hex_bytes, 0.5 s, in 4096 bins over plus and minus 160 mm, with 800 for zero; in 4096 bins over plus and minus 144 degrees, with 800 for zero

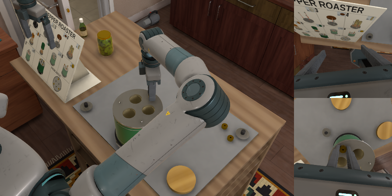R 11 840 760, 0 100 0, 9 0 -100, 24. L -451 759 998, 0 100 0, 84 0 -54, 128. Base. Camera 1056, -1 75 66, 100 1 0

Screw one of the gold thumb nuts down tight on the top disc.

7F87FA8067FF8057EBB218007FA802800800800000800800800
